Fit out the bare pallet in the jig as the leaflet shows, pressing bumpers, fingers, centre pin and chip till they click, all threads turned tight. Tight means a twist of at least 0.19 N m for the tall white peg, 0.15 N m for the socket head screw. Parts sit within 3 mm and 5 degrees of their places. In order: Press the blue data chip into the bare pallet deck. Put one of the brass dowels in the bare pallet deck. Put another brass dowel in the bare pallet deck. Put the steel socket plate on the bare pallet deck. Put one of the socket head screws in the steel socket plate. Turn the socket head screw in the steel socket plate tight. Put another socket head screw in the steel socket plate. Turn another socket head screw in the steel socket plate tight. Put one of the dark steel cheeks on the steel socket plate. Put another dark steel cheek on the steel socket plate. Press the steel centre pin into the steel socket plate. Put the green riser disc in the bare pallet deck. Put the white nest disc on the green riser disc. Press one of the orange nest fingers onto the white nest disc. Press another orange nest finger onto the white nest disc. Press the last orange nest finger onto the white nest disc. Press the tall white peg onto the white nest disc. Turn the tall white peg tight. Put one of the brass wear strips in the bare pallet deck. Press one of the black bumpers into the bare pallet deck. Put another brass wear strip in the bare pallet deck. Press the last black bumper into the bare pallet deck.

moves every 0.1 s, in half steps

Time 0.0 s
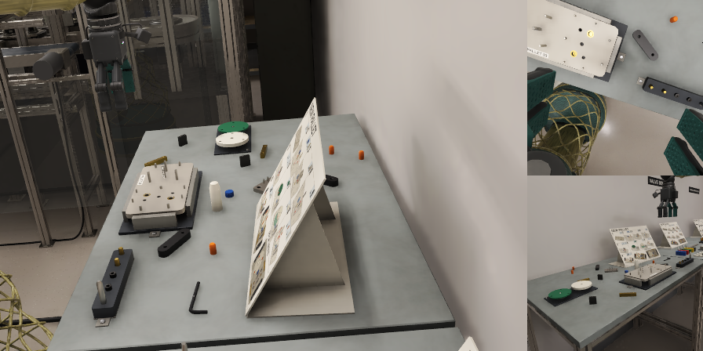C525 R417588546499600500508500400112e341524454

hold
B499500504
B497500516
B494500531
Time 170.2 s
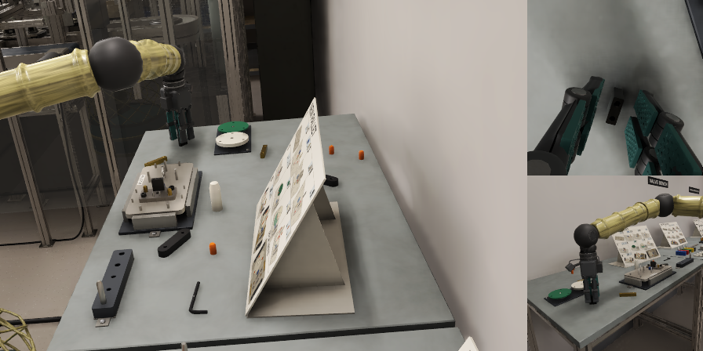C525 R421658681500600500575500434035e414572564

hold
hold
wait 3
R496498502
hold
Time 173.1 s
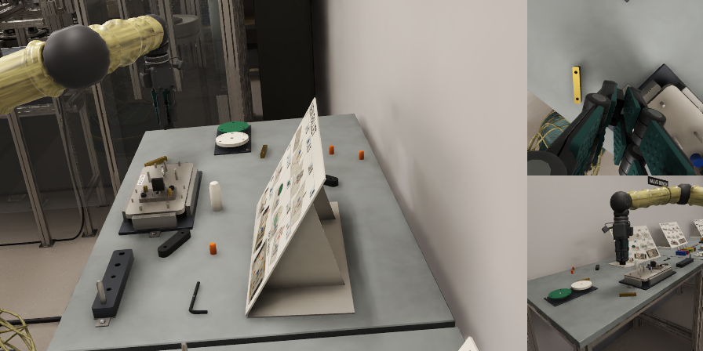C525 R421628633500600501546501411010e411557516

R501490376497522500500e472504380
R501494376497522500500e468514382
R500500375497524500500e462520383
R501506376499524502500e457526384
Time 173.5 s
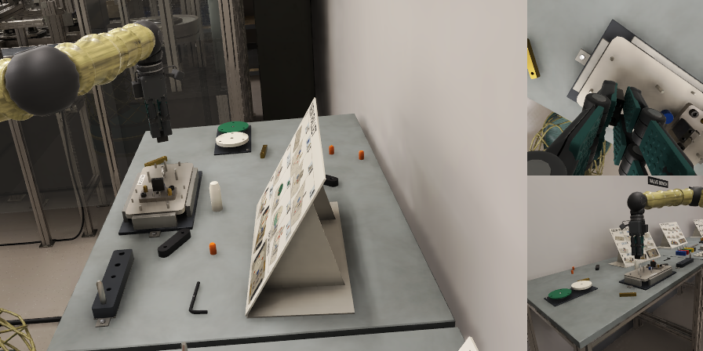C525 R422627606501600501530500405010e404559490

R501512376499522502500e453532386
R500518378497522500500e449538391
R499524382497522500500e446542399
R499530397499520502500e447544409
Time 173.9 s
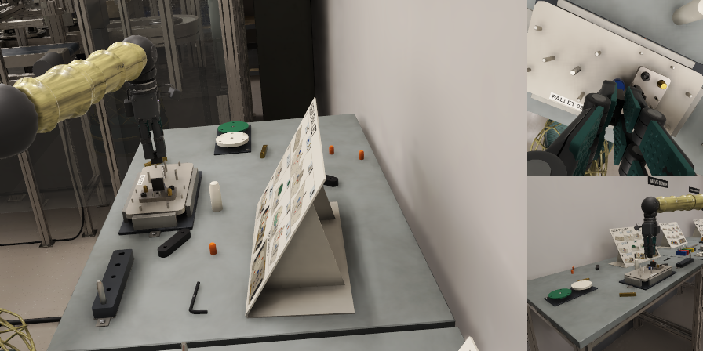C525 R422631580500600501514501401010e393567466

R500534412499518502500e452540425
R500538437497514500500e467534450
R500536458498510499500
R499522480
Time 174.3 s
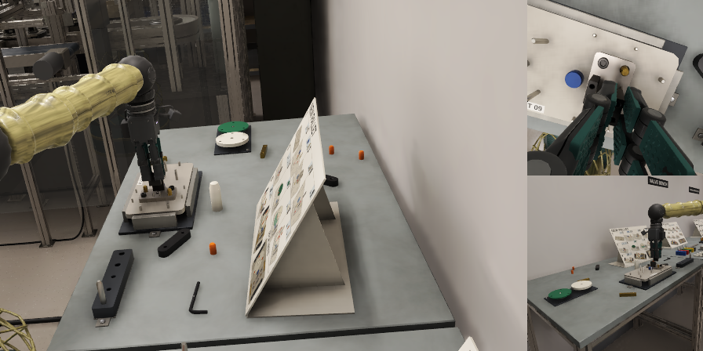C525 R422639568500600500505500400010e385575454

R499508494
hold
hold
hold
R498506499
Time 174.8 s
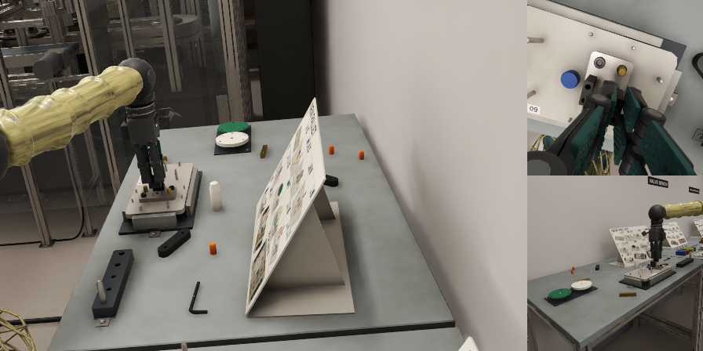C525 R422639567500600500505500400010e384576453

R498514496499502502500
R498514499
R499510502500500500500
R499510502
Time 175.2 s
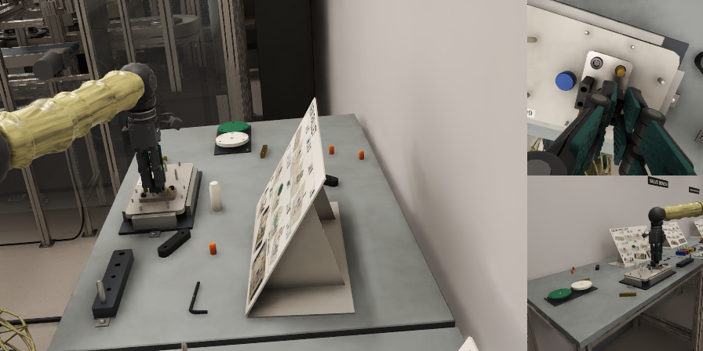C525 R422642567500600500504500400010e385576453

R499512502
R499512502
R498512499
hold
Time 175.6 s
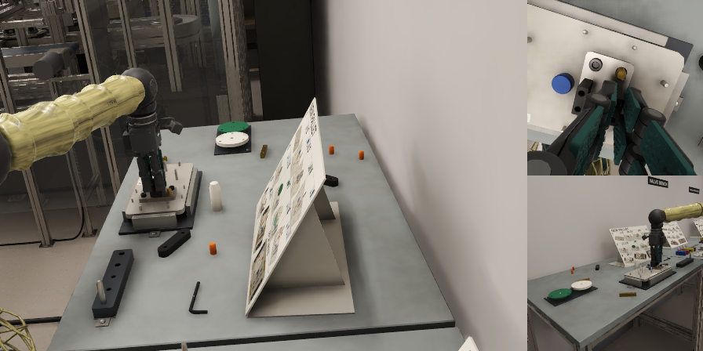C525 R422645567500600500504500400010e385577453

hold
R500504500500500500510
R500504500500500500506
hold
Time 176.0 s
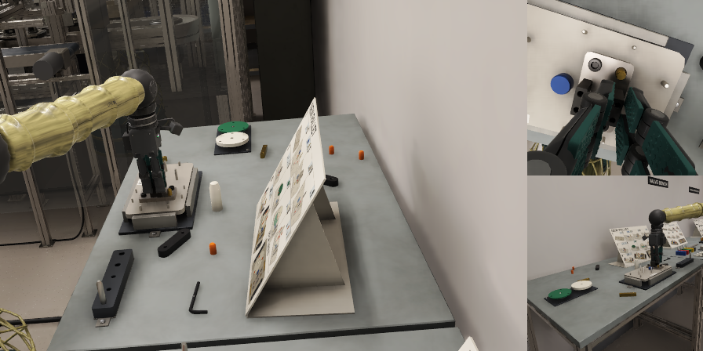C525 R422645567500600500504500400016e384577453

hold
R497496500
R497484500
R499470502
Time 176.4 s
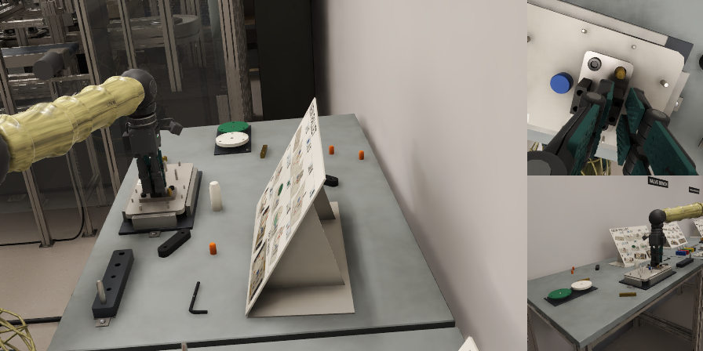C525 R422644567500600500504500400016e384577453

R499464502
R499466502
R499480502
hold
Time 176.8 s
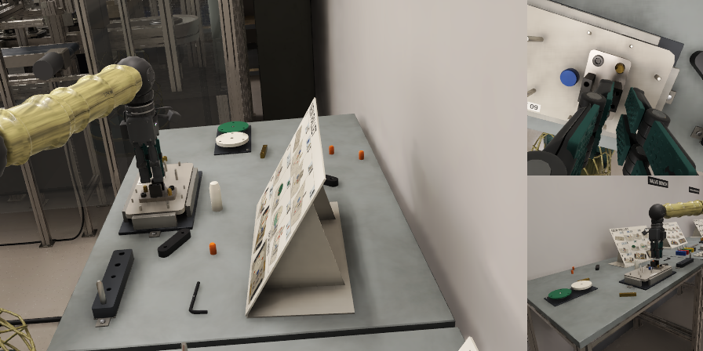C525 R422638567500600500504500400016e384575453

hold
R500498500
hold
hold
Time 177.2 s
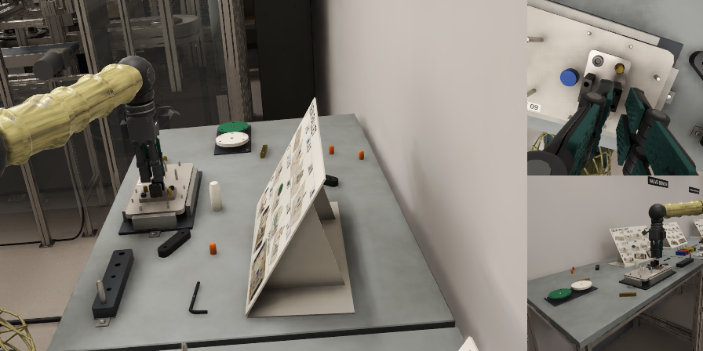C525 R422638567500600500504500400016e384575453

R499498502
hold
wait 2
R498492474500492500511
R496486446500484500500
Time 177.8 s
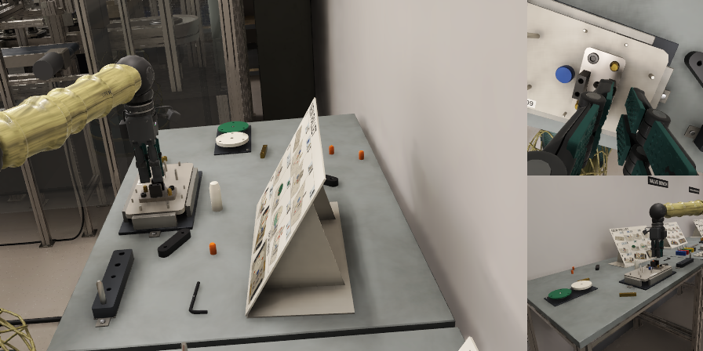C525 R422637565500600500506500400016e382576451

R491484415500478500500
R490484400498472499500
R490486388497468500500
R490490378497466500500
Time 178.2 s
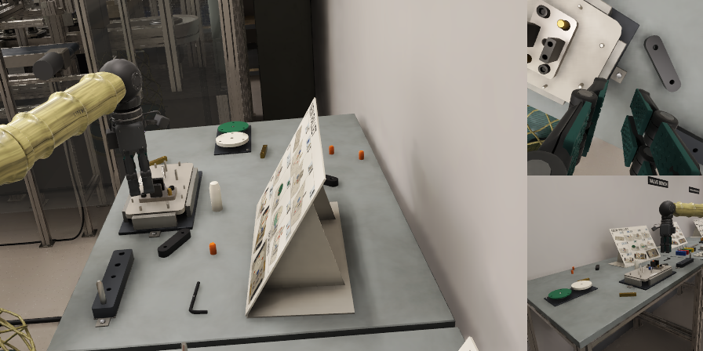C525 R421634541500600500529500404027e368586436

R488494372497464500500
R487498369497464500500
R489504370497464500500e402568448
R489506373497464500500
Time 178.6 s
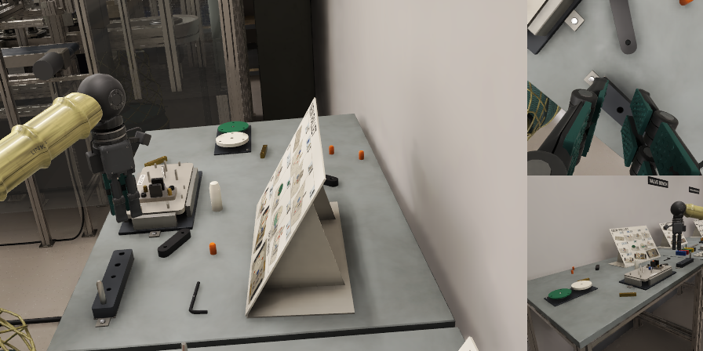C525 R418634513500600501554500416027e346602423

R488510372497466500500
R490514375497466500500
R489520387497468500500
R492522404497472500500
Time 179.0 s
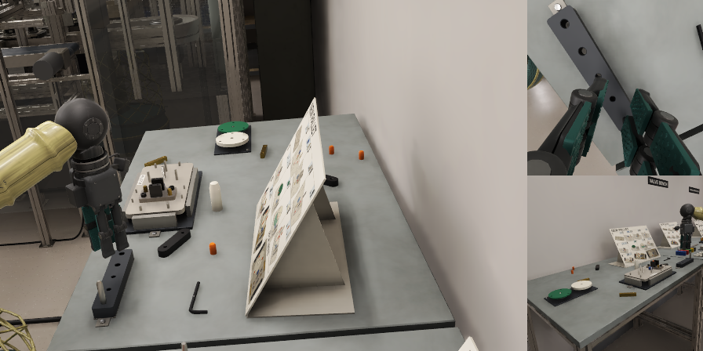C525 R416637487500600501573501431027e327614416

R493522427497478500500e448512488
R494516449497484500500e460488487
R496508475
R498500496498498499500
